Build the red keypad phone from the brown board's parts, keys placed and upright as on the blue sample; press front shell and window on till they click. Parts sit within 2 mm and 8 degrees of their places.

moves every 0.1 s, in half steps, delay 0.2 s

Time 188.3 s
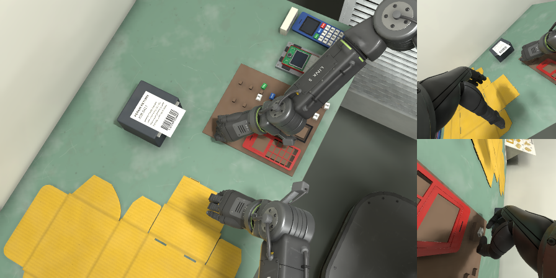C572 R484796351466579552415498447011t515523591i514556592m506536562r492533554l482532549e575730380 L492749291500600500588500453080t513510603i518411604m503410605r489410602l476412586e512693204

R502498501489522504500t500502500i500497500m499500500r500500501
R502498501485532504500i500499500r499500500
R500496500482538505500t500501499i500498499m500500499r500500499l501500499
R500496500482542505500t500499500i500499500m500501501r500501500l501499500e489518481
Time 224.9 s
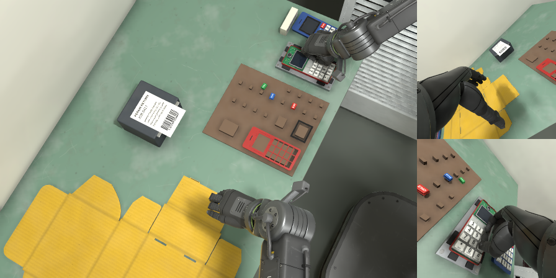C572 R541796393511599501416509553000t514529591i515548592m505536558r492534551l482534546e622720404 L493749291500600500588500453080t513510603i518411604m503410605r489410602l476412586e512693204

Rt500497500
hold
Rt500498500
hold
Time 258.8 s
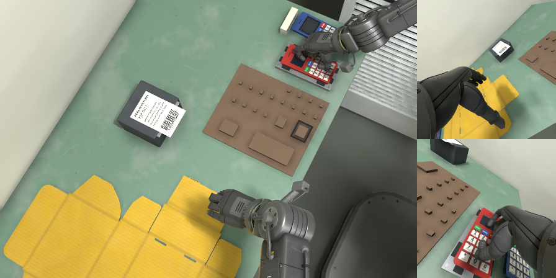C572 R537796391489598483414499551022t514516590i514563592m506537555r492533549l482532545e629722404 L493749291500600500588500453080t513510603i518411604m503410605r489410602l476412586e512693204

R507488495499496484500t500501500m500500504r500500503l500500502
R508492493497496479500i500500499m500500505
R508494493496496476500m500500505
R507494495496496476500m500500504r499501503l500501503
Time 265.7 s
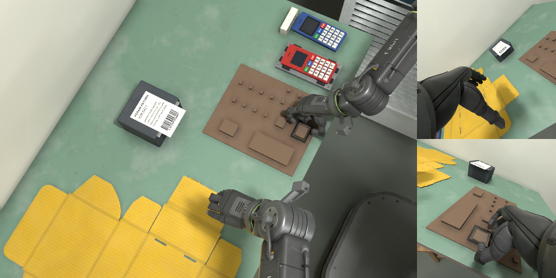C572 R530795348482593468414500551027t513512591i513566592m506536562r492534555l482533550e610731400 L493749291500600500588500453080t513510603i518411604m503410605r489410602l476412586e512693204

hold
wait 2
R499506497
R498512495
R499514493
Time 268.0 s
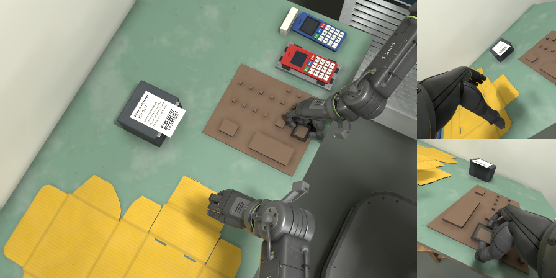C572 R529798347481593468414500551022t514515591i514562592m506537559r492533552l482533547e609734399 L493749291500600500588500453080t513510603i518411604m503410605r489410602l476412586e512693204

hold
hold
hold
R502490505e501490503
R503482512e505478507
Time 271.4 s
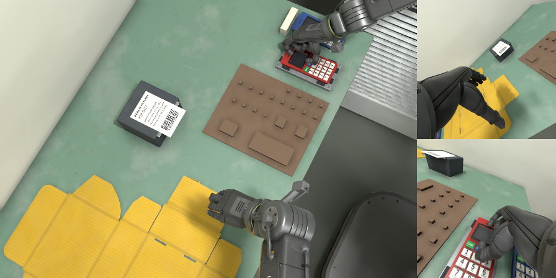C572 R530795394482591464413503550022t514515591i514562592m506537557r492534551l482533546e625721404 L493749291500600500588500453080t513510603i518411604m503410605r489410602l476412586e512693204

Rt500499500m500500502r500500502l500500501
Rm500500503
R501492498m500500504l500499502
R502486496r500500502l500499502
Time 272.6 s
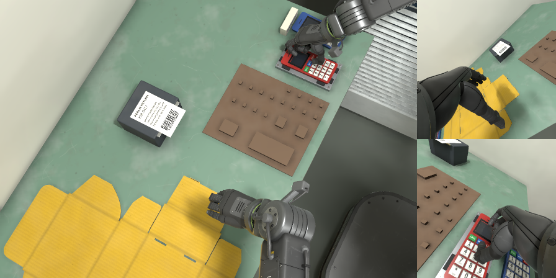C572 R533793393498596473413512548026t514513591i514565592m505536562r492534555l482532550e623717404 L493749291500600500588500453080t513510603i518411604m503410605r489410602l476412586e512694204

R512496493510496485500
hold
R502500496
hold
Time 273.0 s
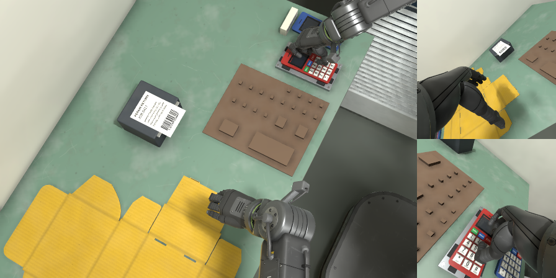C572 R536793392510597480413519546026t514513591i514565592m505536562r492534555l483533550e620715404 L493749291500600500588500453080t513510603i518411604m503410605r489410602l476412586e513694204

hold
hold
R501504498
R503508499
R503512499
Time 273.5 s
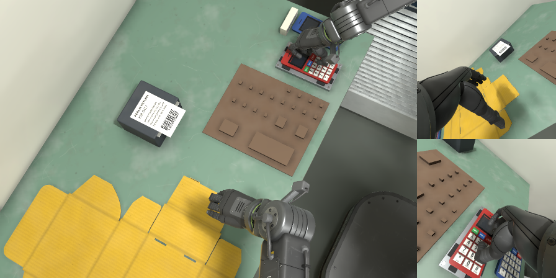C572 R536793391511597480413519546026t514513591i514565592m505536562r492534555l483533550e619715404 L493749291500600500588500453080t513510603i518411604m503410605r489410602l476412586e513694204

R503512499
R501512498
R503514499
R504520497
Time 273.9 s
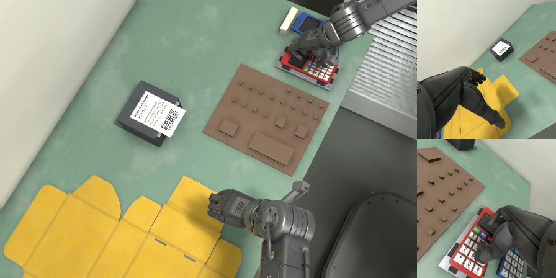C572 R536795391511597480413519546025t514513591i514565591m505536562r492534555l483533550e619715404 L493749291500600500588500453080t513510603i518411604m503410605r489410602l476412586e513694204

R505526498
R506524496i499502502
Ri499503504
Ri499504505
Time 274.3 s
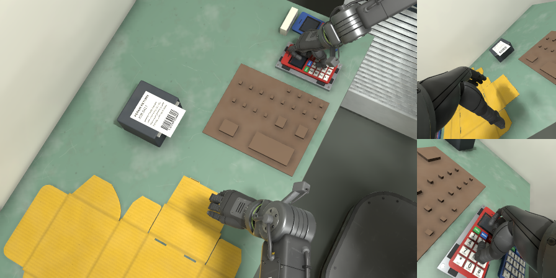C572 R536796392509598481413517547024t514513591i514563588m505536562r492534555l483533550e619716404 L493749291500600500588500453080t513510603i518411604m503410605r489410602l476412586e512694204

R506520496498500495500
Ri499505506
R508518497i498506507
R506508496i498507507
R505496498
R505490498i498507506
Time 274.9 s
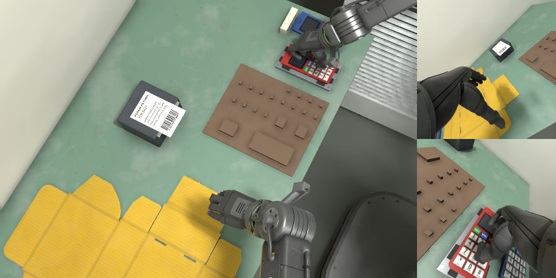C572 R535796392508598481413516547024t513513591i514563589m505536562r492534555l483533550e619717404 L493749291500600500588500453080t513510603i518411604m503410605r489410602l476412586e512694205

R503484499t500499500i498510504
R504476500503500499500t499495501i498514503
R505466498507500503500i498513500
R514450498513500506500i500502498e523480502
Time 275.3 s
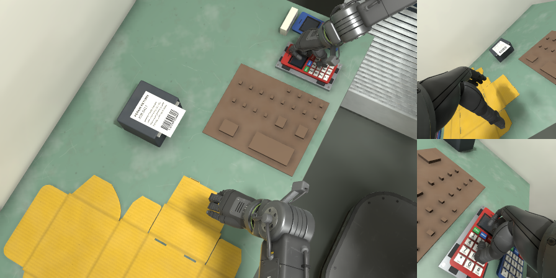C572 R536794391510598481413518547026t513513591i513566595m505536562r492534555l483533550e619716404 L492749291500600500588500453080t513510603i518411604m503410605r489410602l476412586e512694204

R523438498518498509500i501495497e540476504
R536430499520498509500i501494498e552478503
R544430501519498511500i501496499
R544440501517500510500
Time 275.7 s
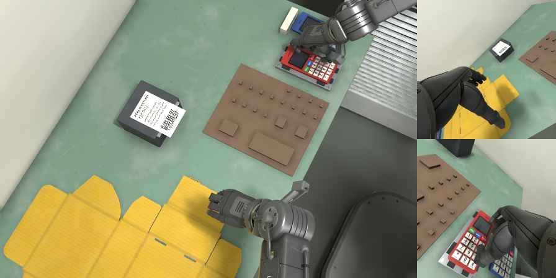C572 R538786392507599487413512547035t513508592i512575594m505536562r492534555l483533550e624713404 L493749291500600500588500453080t513510603i518411604m503410605r489410602l476412586e512693204

R537454502514500507500
R526470501
R518482500
R512490499
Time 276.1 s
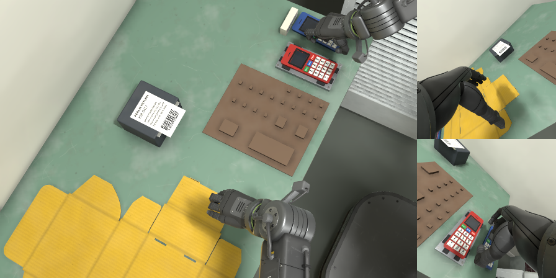C572 R545775392500600499412501548033t512508592i513571593m505536562r492534555l483533550e635711404 L493749291500600500588500453080t513510603i518411604m503410605r489410602l476412586e512693204

hold
hold
R503498499
hold
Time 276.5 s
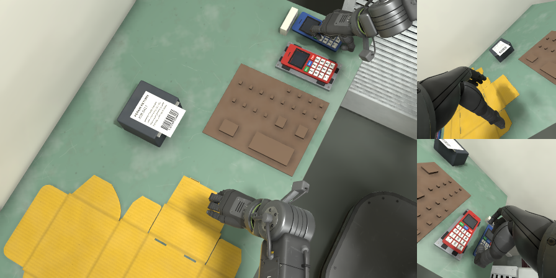C572 R547773393500600500412500548033t513508592i513571593m505536562r492534555l483533550e638711404 L493749291500600500588500453080t513510603i518411604m503410605r489410602l476412586e512693204

hold
hold
hold
hold
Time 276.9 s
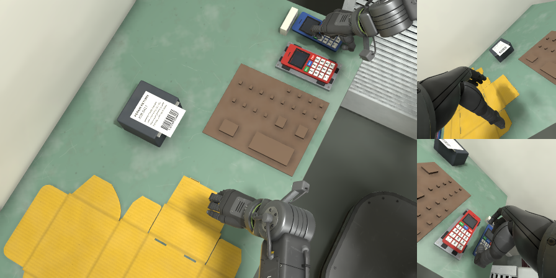C572 R547773393500600500412500548033t513508592i513571593m505536562r492534555l483533550e638711404 L493749291500600500588500453080t513510603i518411604m503410605r489410602l476412586e512693204

hold
hold
hold
hold
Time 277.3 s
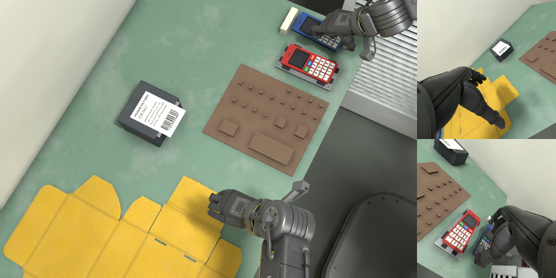C572 R547773393501600500412501548033t513508592i513571593m505536562r492534555l483533550e638711404 L493749291500600500588500453080t513510603i518411604m503410605r489410602l476412586e512693204

done
